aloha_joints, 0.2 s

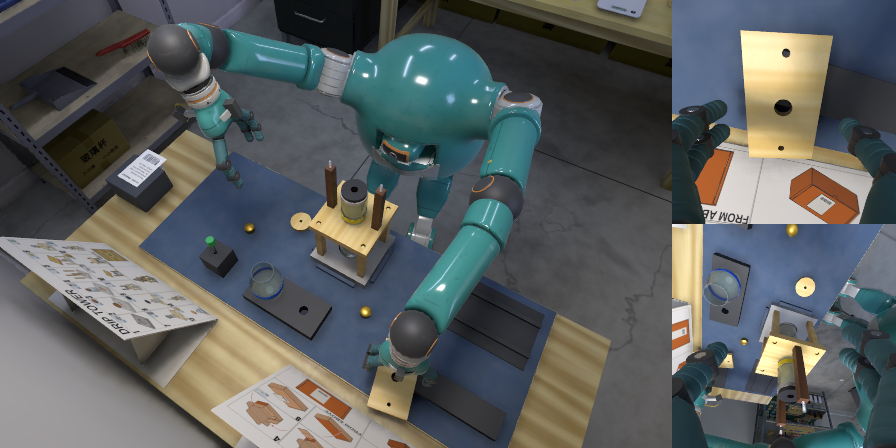R joints 147 77 -78 75 127 -114 -149, 490 -247 342, -6 25 -97, -97 -23 0, 100, tips 0 -59 145, 12 58 147, -12 58 147. L joints 134 31 -126 30 -41 84 110, 701 155 81, 2 1 -100, -4 100 1, 97, tips 0 58 146, 12 -57 146, -12 -56 147. Torso joints 358. Base. Camera 913 129 943, -48 -22 -85, -37 93 -3
[2.347, 0.546, -2.208, 0.515, -0.710, 1.469, 1.919, 0.77, 0.000, 0.058, 0.146, 0.012, -0.057, 0.146, -0.012, -0.056, 0.147, 2.568, 1.336, -1.370, 1.315, 2.223, -1.989, -2.600, 0.79, 0.000, -0.059, 0.145, 0.012, 0.058, 0.147, -0.012, 0.058, 0.147, 0.358, 0.000, 0.000, 0.000]

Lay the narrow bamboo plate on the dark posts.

[2.316, 0.538, -2.200, 0.500, -0.708, 1.457, 1.910, 0.77, 0.000, 0.057, 0.145, 0.012, -0.057, 0.146, -0.012, -0.057, 0.146, 2.568, 1.337, -1.370, 1.315, 2.223, -1.989, -2.600, 0.79, 0.000, -0.059, 0.145, 0.012, 0.058, 0.147, -0.012, 0.058, 0.147, 0.358, 0.000, 0.000, 0.000]
